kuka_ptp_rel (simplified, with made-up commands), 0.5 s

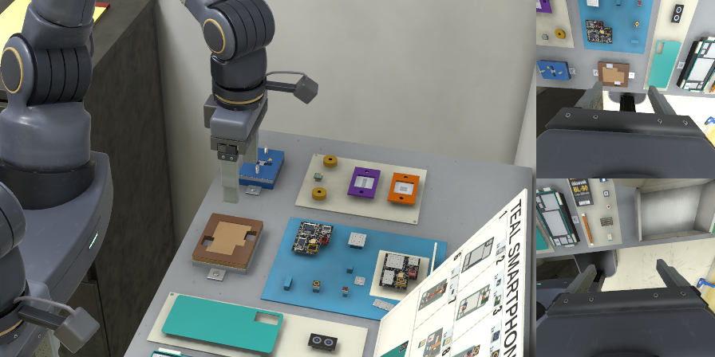R joints -6 -1 -25 100 -20 74 -15, 348 -394 229, 0 0 -100, 0 -100 0, 110. L joints -32 24 -8 101 -16 64 35, 412 81 175, -1 0 -100, 2 -100 0, 83. Torso joints 522. Base. Camera 711 -809 879, -22 76 -60, 96 28 0

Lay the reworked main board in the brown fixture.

R: PTP_REL {A1 -0.01, A2 -0.11, A3 0.01, A4 0.07, A5 -0.04, A6 0.01, A7 0.02}
L: PTP_REL {A1 11.88, A2 11.37, A3 -2.63, A4 -4.64, A5 -0.59, A6 -10.79, A7 -10.36}
